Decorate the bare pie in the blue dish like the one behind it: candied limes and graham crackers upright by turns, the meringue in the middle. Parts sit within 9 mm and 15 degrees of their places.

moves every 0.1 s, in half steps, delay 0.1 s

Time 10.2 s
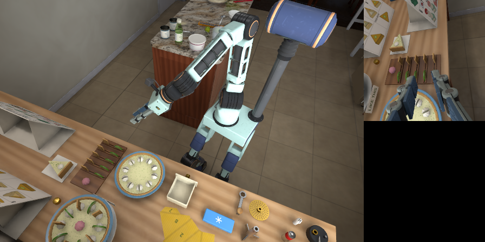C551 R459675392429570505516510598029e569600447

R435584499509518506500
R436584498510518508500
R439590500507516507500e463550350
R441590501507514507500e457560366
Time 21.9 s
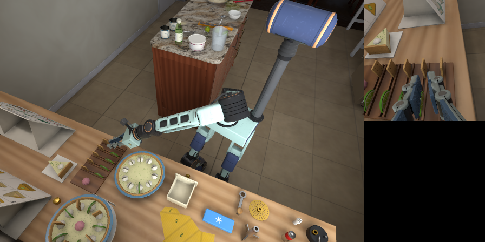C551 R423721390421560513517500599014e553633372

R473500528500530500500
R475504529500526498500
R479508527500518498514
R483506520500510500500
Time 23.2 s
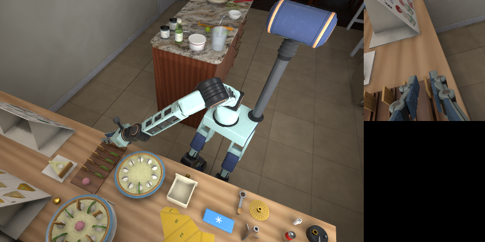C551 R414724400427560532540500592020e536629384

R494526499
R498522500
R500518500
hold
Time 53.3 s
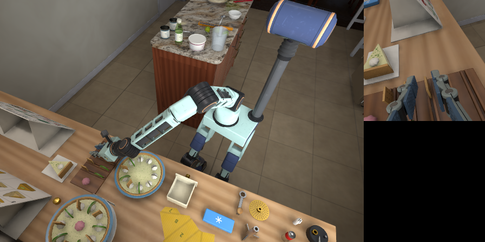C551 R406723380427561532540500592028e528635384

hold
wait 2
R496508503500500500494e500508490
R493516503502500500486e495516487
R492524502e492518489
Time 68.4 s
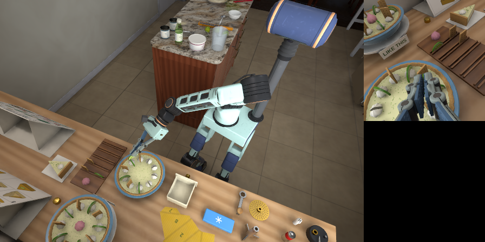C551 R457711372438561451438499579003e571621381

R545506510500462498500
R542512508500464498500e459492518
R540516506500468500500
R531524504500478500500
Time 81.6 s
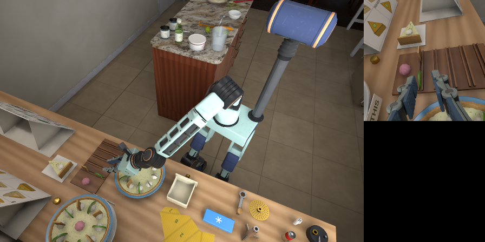C551 R427715355424561522527499596028e547625381

R444528493498520502500
R458528494500512502500
R473520495498506502500
R485514497498502500500
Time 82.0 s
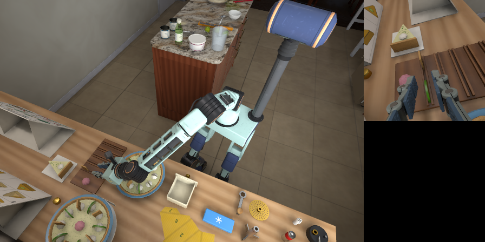C551 R416722354427561532540499592028e534640375

hold
hold
R500500500
hold
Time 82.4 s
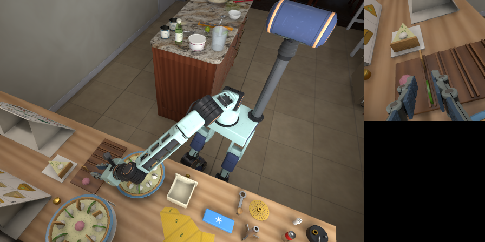C551 R415723353427561532540500592028e532642375

R498502500500500500494
R496510501
R493518503502500502488
R493528503
R494532501
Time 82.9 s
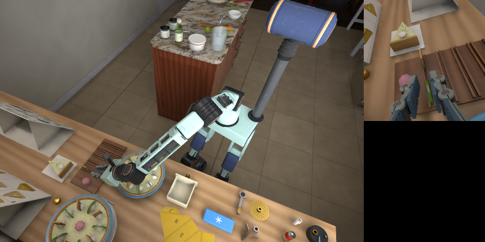C551 R414725354427561532540499592016e531644374

R496530503
R498524500
R502514500
R502506500
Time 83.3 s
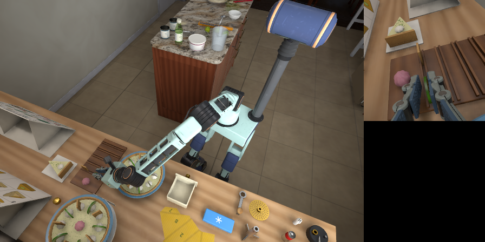C551 R413732354427560532540499592014e530648372

hold
hold
R500500500500500500486
hold
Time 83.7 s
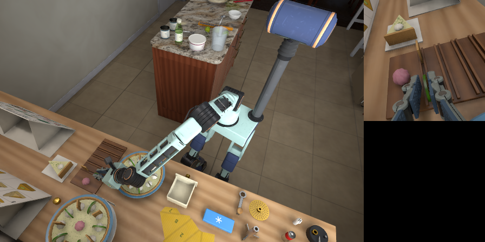C551 R413732354427560532540499592014e530648372

hold
hold
hold
hold
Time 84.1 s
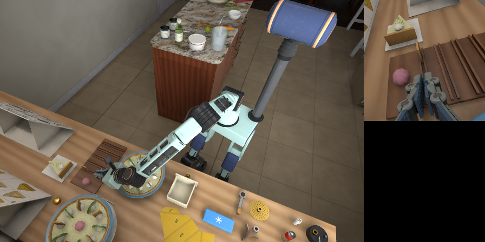C551 R413732354427560532540499592003e530648372

R500496500
R500486500
R500470500
R504456501
R520450500
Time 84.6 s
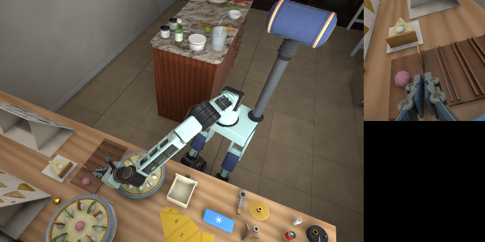C551 R413729354427560532540499592003e530646373

R551452498500496500500e549450509
R578458495500494500500e569440509
R595466496500494500500e576440514
R599474497502494500500e575444518
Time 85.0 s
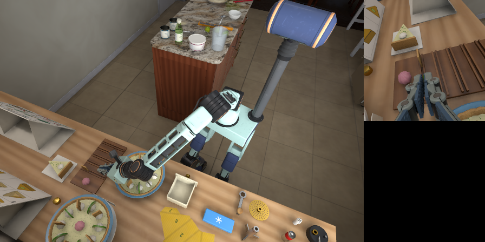C551 R424719353426560530537500593003e540635376

R603480496502492498500e574446522
R605482496500492498500e569452527
R603486496500494500500
R605490496502494500500
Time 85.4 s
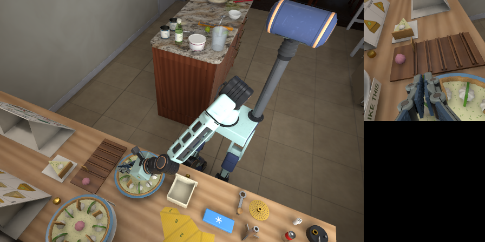C551 R446714353424561524531500595003e557623381

R607494495502492500500
R599500497502494500500
R593506496500494498500
R575514498500496498500
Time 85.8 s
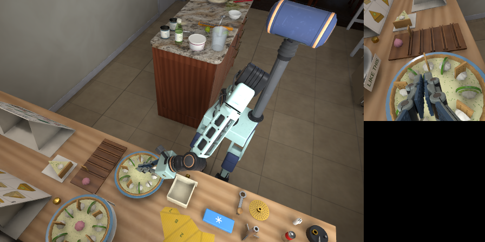C551 R469712352423560520525500597003e569615389

R549526499
R526532497
R512528498
R502516500500498500500
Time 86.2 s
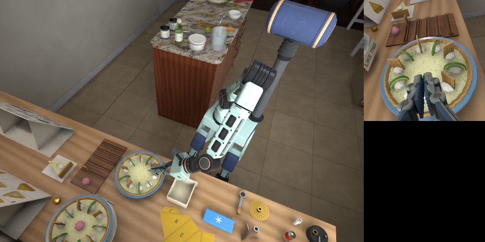C551 R481717351423561518523500597003e574615389

hold
R500502500
hold
hold
hold
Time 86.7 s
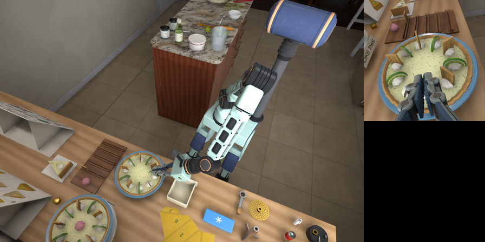C551 R481719351422561518522500597003e574615388

R500506500
R500512500
R500518500
R500522502
R500520500
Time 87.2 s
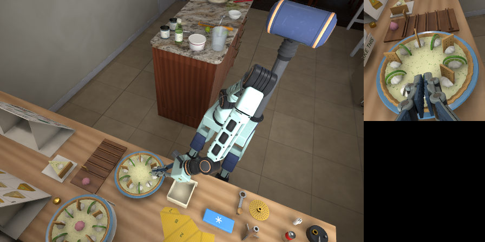C551 R481722351422560518522500597003e574617386

R500516500
R500510500
R500506500502500500510
R500502500500502500508
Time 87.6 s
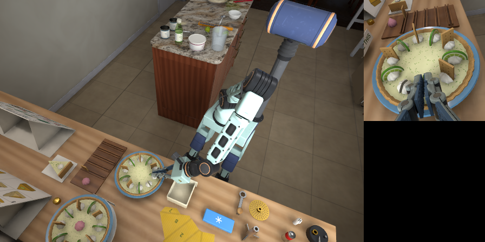C551 R481725351422560518522500597003e574618384

hold
R500498500500500500500
hold
R500490500
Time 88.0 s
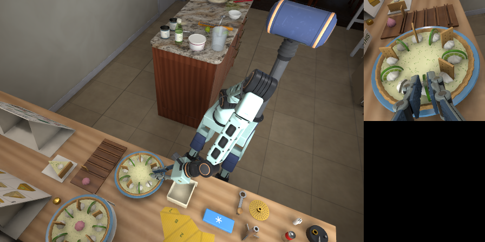C551 R481726351422560518523500597014e574619384

R496480501
R482474503
R462474503500502500500
R440476506500504500500
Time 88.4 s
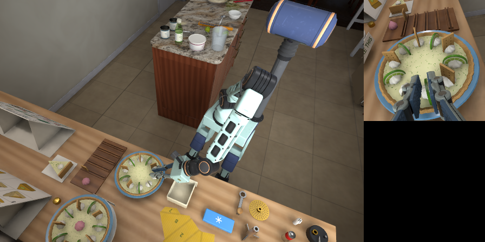C551 R479722352422560518523500597014e573617386

R424478509500504500500
R410482509500504502500
R404484511500506502514
R402488509500506502500e453524479
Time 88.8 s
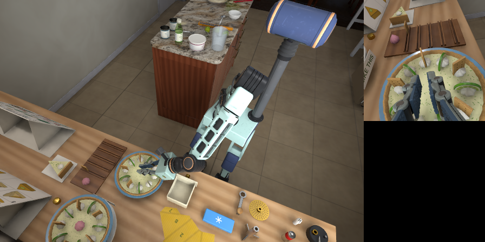C551 R463717354423560521526499596014e566618385

R400488509498506502500e451526479
R400492509498506502500e444528482
R402496511500506500500e438532486
R400500511500506500500
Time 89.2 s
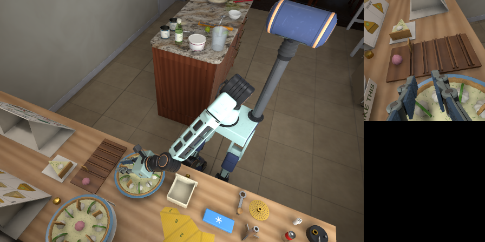C551 R441715356424560526532500595028e554624381

R400502511498506502500
R402506511498506502500
R402510511500504502500
R412520507500504502500
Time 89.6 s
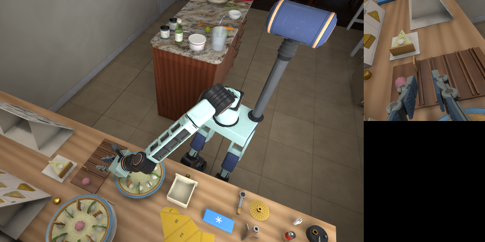C551 R419715358426560530537500593028e538633379

R424524507498504502500
R440524506498502502500
R454524505
R472518501
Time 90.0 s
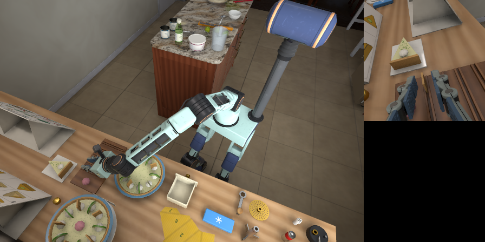C551 R402720360427559533540500591028e524645378

R484512501500500500500
R494506499
hold
hold
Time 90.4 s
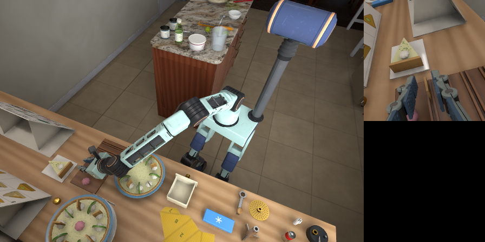C551 R398723361427559533541499591028e520649379

hold
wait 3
R502500500
hold
hold
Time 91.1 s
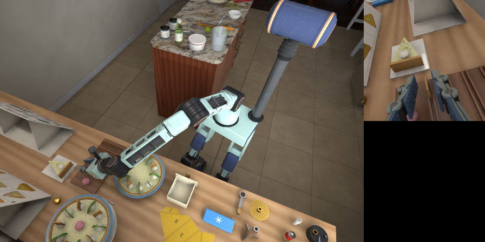C551 R398723361426559533540500592028e520649378

hold
R496508503500500500494
R493516503500500500486
R493524503
R494526501
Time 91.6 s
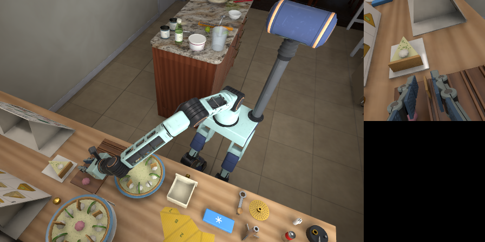C551 R397725361426559533540500592022e520650378

R496522501
R498516500
R500512500
hold
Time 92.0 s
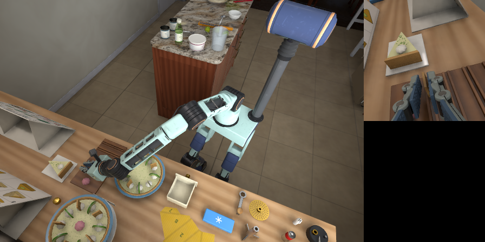C551 R397729361426559533540500592014e519653378

hold
R500500500500500500486
hold
hold
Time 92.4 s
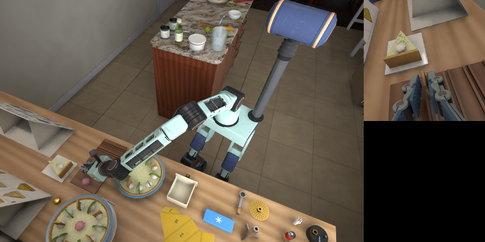C551 R397730361426559533540500592013e519653377

hold
hold
hold
R500498500
R500488500
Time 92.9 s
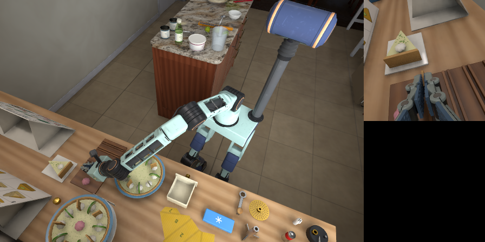C551 R397730361426559533540500592003e519653377

R502476500
R508462498
R518454497502502500500e520474498
R544456487502506500500
